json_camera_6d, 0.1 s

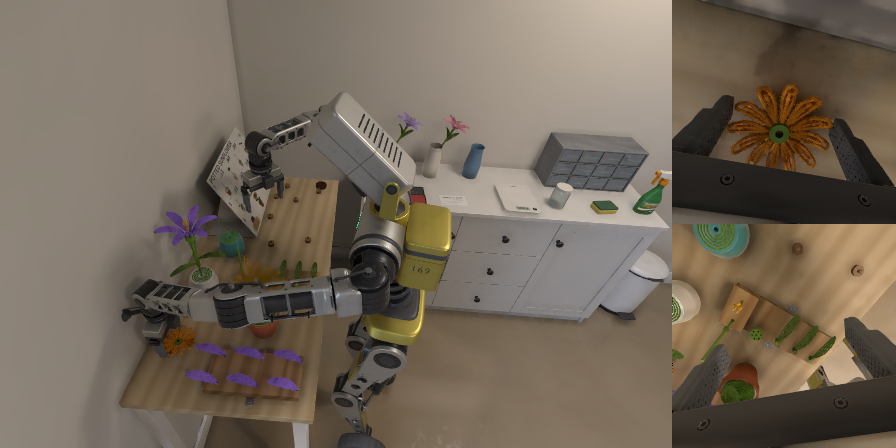R -230 -73 1200, -4 75 67, 76 -41 51, 110. L -489 336 1092, -4 75 66, 7 -66 75, 92. Base. Camera 1031, 4 -75 -66
{"right": {"position": [-0.230, -0.073, 1.200], "rotation": [-0.652, -0.524, 0.547, 0.757, -0.412, 0.508], "gripper": 0.110}, "left": {"position": [-0.489, 0.336, 1.092], "rotation": [-0.997, -0.079, 0.024, 0.070, -0.661, 0.747], "gripper": 0.092}, "base": [0.000, 0.000, 0.000]}

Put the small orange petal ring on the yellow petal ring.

{"right": {"position": [-0.230, -0.073, 1.200], "rotation": [-0.652, -0.524, 0.547, 0.757, -0.412, 0.508], "gripper": 0.110}, "left": {"position": [-0.485, 0.304, 1.063], "rotation": [-0.998, -0.061, 0.016, 0.052, -0.661, 0.748], "gripper": 0.092}, "base": [0.000, 0.000, 0.000]}
